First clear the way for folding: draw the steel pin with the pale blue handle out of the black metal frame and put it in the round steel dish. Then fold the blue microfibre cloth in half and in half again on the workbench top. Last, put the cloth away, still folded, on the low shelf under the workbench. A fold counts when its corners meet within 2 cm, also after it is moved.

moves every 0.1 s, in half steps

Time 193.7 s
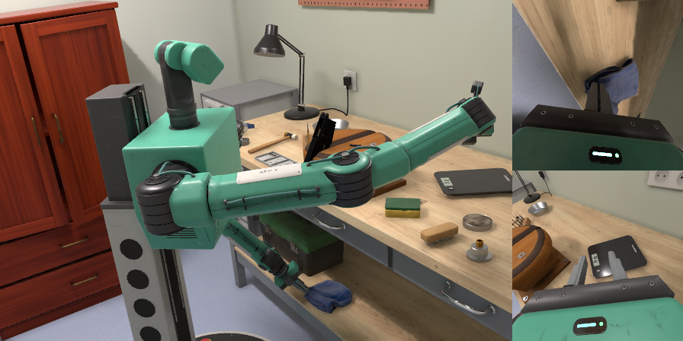C522 R630629591522550584597500475040e536613501 L518816693564577502577436502002e428700685

hold
L501498496
L501498491
L501500484
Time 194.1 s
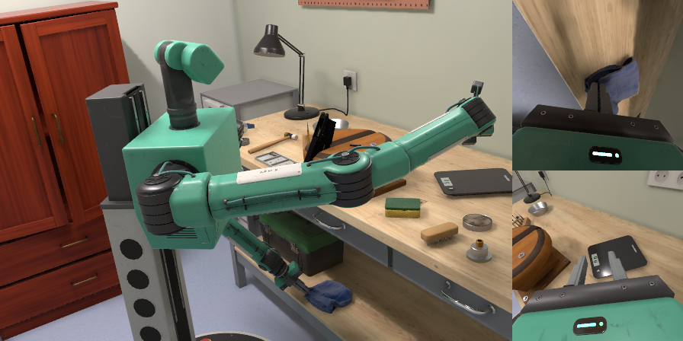C522 R630629591522550584597500475040e536613501 L518817692564577502577436502002e428700685

L502502482
L502504487
L500506493
L501506496
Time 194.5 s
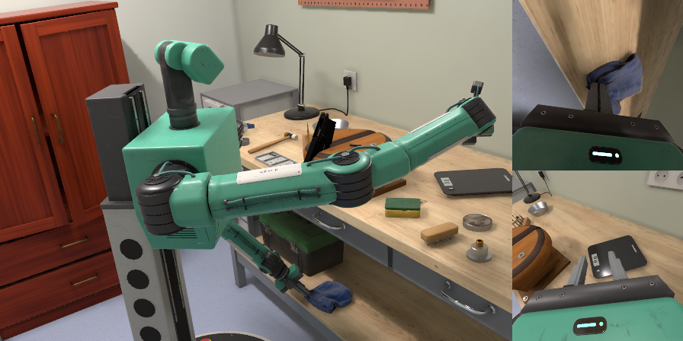C522 R630629590522550584597500475040e536613501 L519818689564577502577436502002e428701682

L500504500
L499502504
L499500509
L499498512
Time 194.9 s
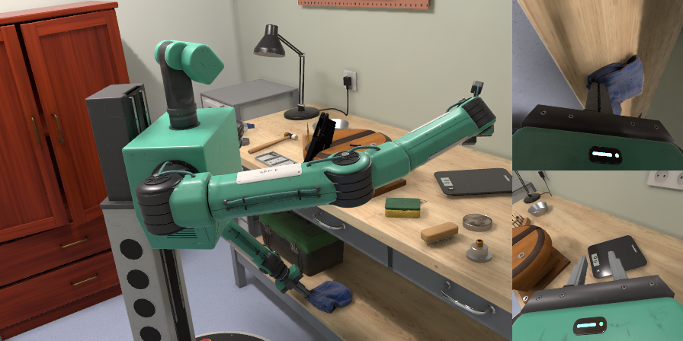C522 R630629590522550584597500475040e536613501 L519819690564577502577436502002e429702682

L499498512
L499496509
L500494507
L499490504
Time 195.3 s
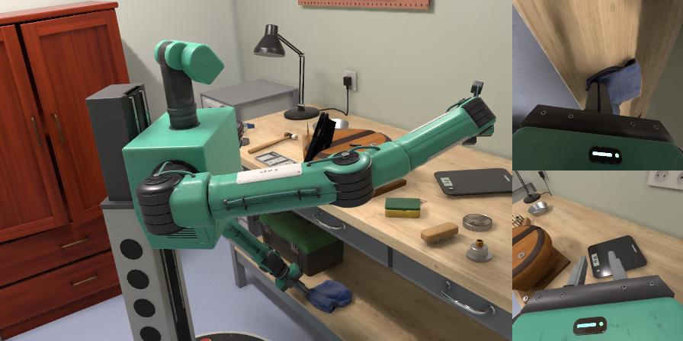C522 R630629591522550584597500475040e536613501 L519818692564577502577436502002e429701683

L499488502
L497488501
L500490500
L500494500
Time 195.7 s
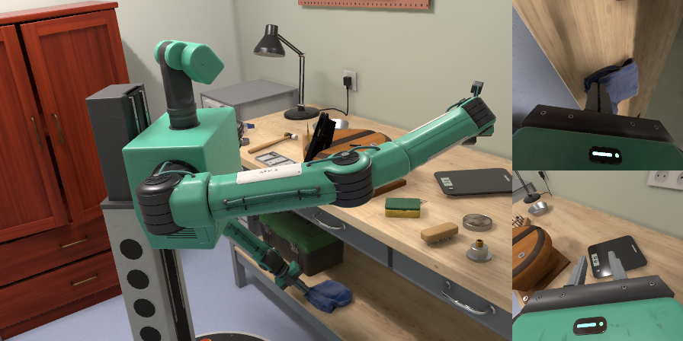C522 R630629591522550584597500475040e536613501 L519816692564577502577436503002e428700685

hold
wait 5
L497498501
L496500502500498500510
L493500503500498500505
